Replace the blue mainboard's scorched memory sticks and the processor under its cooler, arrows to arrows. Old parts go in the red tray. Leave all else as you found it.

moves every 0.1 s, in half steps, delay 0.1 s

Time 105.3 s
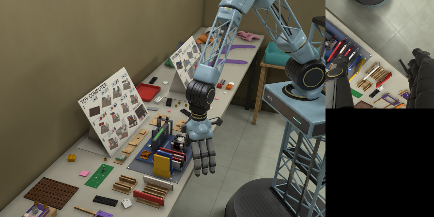C531 R536720526500600500530500405153t500408676i530590678m500590678r470590678e584564586

hold
Ri500503499r500503499
Ri500513494r500513494
Ri500520490r500520490
Ri500527483r500527483
Ri500521485r500521485
Ri500513490r500513490
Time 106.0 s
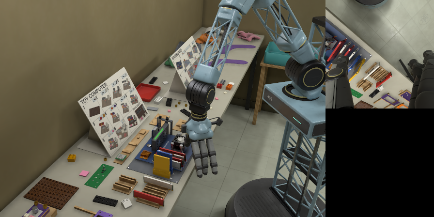C531 R536720526500600500530500405153t500407676i530618662m500590678r470618662e584564586

Ri500507494r500507494
hold
Ri500501499r500501499
R493506512500492500500t500504500m500497500
R481516531500480500500t500505500m500495500
R468526556500466500500t500504500
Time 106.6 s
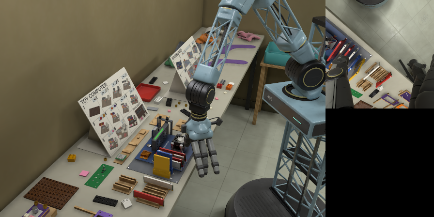C531 R535720527500600500532500405153t500409676i530625657m500589678r470625657e584564586

R459534571500456500500t500504500m500496500
R454538581500450500500t500501500m500499500
R452540584500448500500t500510503i500496503m500484504r500496503
R452540587500448500500t500500499i500499500m500499499r500499500
R451540585500448500500t500503501m500495501
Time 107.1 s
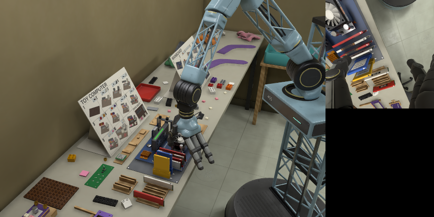C531 R524729546500600500567500426142t500415677i530624658m500580680r470624658e574571601

R454538581500452500500t500515503i500497503m500477503r500497503
R457536573500456500500t500499499i500501499m500504499r500501499
R471532551500468500500i500502499r500502499
R489526522
R499516502m500506498
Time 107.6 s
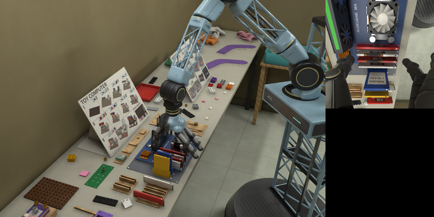C531 R513739566501600500592499461133t500419678i530623658m500576680r470623658e565582619

hold
hold
hold
R500502500
R499516502
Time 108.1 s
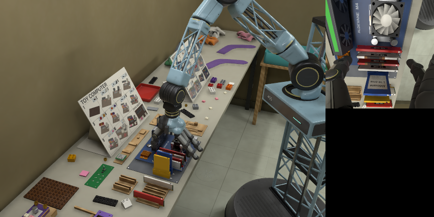C531 R513741566501600500592500461143t500416676i530625657m500582678r470625657e564583618

R498532503
R498538503
R499534502
R500520500
R500506500
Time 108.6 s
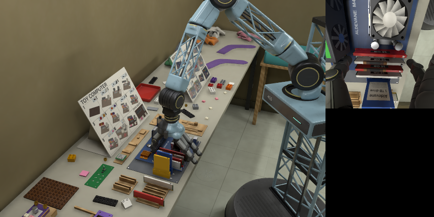C531 R512749567501600500592499461143t500416676i530625657m500582678r470625657e560587617

hold
hold
Rt500503500m500499500
Rt500506500m500496500
Rt500509500m500492500
Rt500509500m500490500
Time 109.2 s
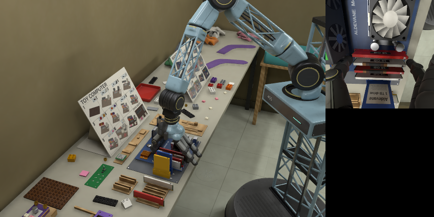C531 R512750567500600500592500461136t500420676i530625657m500579679r470625657e560588617

Rt500500501m500497501
Rt500506502i500497503m500486503r500497503
Rt500515503i500493506m500473503r500493506
Rt500520503i500491508m500468503r500491508
Rt500521502i500492506m500467501r500492506
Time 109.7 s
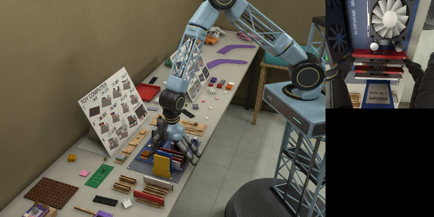C531 R512750567500600500592500461127t500423677i530619662m500574679r470619662e560588616

Rt500521502i500492506r500492506
Ri500494504r500494504
Ri500498501r500498501
hold
hold
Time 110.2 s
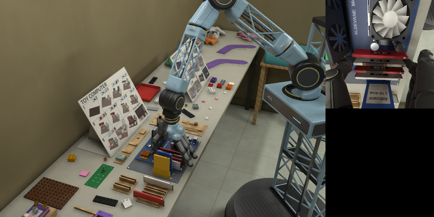C531 R512750567500600500592500461127t500424677i530604673m500574679r470604673e560588617

Rt500531501m500450498
Rt500537501i500505497m500441495r500505497
Rt500538500m500439494
hold
hold
Rt500519502i500499500m500469502r500499500
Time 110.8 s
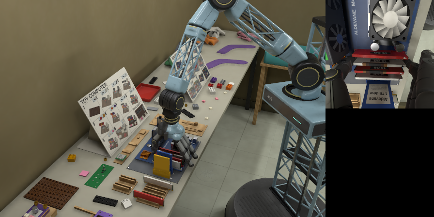C531 R512750567501600500592500461126t500425677i530608670m500574679r470608670e560588617

Rt500500499i500498501m500500501r500498501
Rt500499500m500501500
Ri500499501r500499501
Rt500500501m500499500
Rt500500501i500500501m500500501r500500501
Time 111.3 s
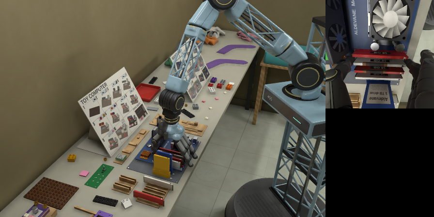C531 R512750567501600500592500461131t500422676i530606672m500577679r470606672e560588617

Rt500497501i500501500m500503501r500501500
Rt500497501i500501499r500501499
Rt500497500i500504498r500504498
Rt500498499i500511492m500501499r500511492
Rt500498499i500511492m500502499r500511492
R500498500t500497499i500507495r500507495
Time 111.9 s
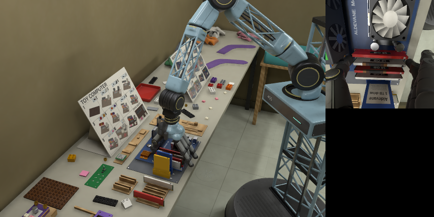C531 R512750567500600500592500461138t500418677i530610669m500580679r470610669e560588617

Ri500513489r500513489
R500500500i500510492r500510492
Ri500509492r500509492
Ri500505496r500505496
Ri500505496r500505496
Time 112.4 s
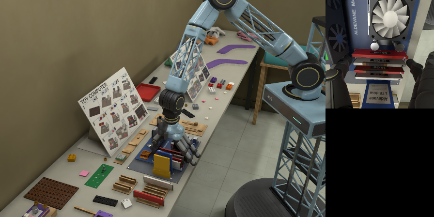C531 R512750567500600500592500461142t500416676i530621660m500581679r470621660e560588617

hold
Ri500502498r500502498
hold
R498502499i500502498r500502498
hold
Ri500503497
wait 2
R502500501
hold
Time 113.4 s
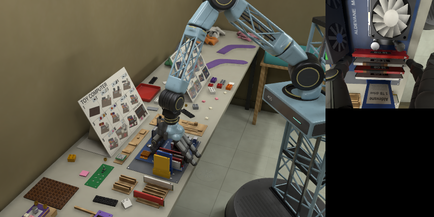C531 R512750567500600500592500461142t500416676i530622659m500581679r470623659e560588616

hold
hold
R497500500
hold
R497500500
hold
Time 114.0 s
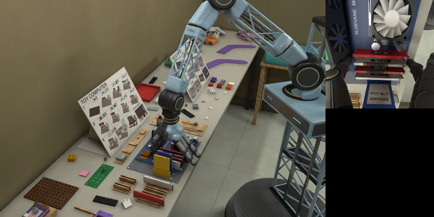C531 R512750567500600500592500461142t500416676i530622659m500581679r470623659e560588617

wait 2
Rt500504500i500502498m500498500r500502498
Rt500507500m500495500
Rt500510500m500492500
Rt500505500i500503497m500499500
Rt500500501i500502498m500494502r500502498
Rt500507503i500499501m500480504r500498501
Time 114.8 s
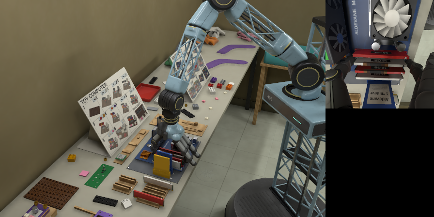C531 R512750567500600500592500461131t500424676i530621660m500578678r470622660e560588617

Rt500516503i500496503m500467503r500495504
Rt500517503i500493505m500468503r500493505
Rt500519501i500492506m500466501r500495504
Ri500492505r500497502
Ri500492505r500499501
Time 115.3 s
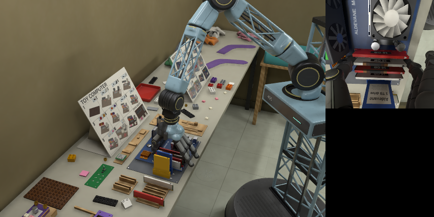C531 R512750567501600500592500461127t500425677i530613667m500576679r470610669e560588617

Rt500518502i500492505
Ri500492505r500498501
hold
hold
Rt500529502m500450499r500497502
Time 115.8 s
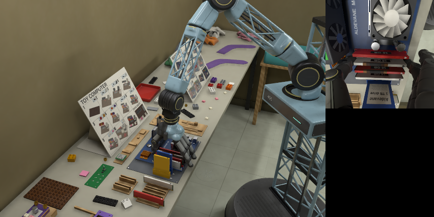C531 R512750567501600500592499461127t500425677i530601674m500576679r470607671e560588617

Rt500535501m500441496r500496502
Rt500537500i500499500m500439495
Rr500497501
Ri500498500r500496502
Ri500497501r500495502
R499498502i500496502r500495502
R499486502
